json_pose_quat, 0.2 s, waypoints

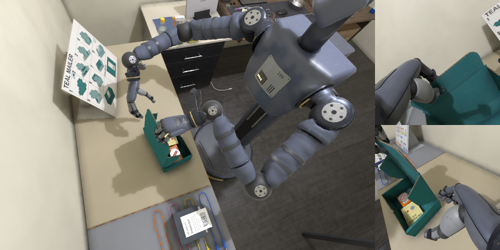R 567 -188 964, -45 54 -71, 84 52 -13, 81, tips 15 -1 124, 21 95 125, 4 95 126, -12 96 122, -28 95 107. L 574 1 1073, 50 -4 -86, -86 9 -50, 0, tips 17 -40 123, 22 -52 126, 6 -50 125, -12 -49 120, -27 -49 109. Base. Camera 669 267 1747, -28 -35 -90, -90 42 12
{"right": {"position": [0.567, -0.188, 0.964], "rotation": [0.358, -0.472, -0.795, -0.130], "gripper": 0.081, "thumb": [0.015, -0.001, 0.124], "index": [0.021, 0.095, 0.125], "middle": [0.004, 0.095, 0.126], "ring": [-0.012, 0.096, 0.122], "little": [-0.028, 0.095, 0.107]}, "left": {"position": [0.574, 0.001, 1.073], "rotation": [0.178, -0.649, 0.715, -0.190], "gripper": 0.000, "thumb": [0.017, -0.040, 0.123], "index": [0.022, -0.052, 0.126], "middle": [0.006, -0.050, 0.125], "ring": [-0.012, -0.049, 0.120], "little": [-0.027, -0.049, 0.109]}, "base": [0.000, 0.000, 0.000]}

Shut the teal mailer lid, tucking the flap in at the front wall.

{"right": {"position": [0.590, -0.187, 0.956], "rotation": [0.373, -0.411, -0.827, -0.091], "gripper": 0.083, "thumb": [0.015, -0.002, 0.124], "index": [0.021, 0.096, 0.125], "middle": [0.004, 0.096, 0.126], "little": [-0.028, 0.097, 0.106]}, "left": {"position": [0.575, 0.001, 1.072], "rotation": [0.236, -0.654, 0.676, -0.245], "thumb": [0.017, -0.073, 0.105], "index": [0.019, -0.033, 0.116], "middle": [0.005, -0.040, 0.119], "ring": [-0.011, -0.046, 0.119], "little": [-0.027, -0.047, 0.108]}}
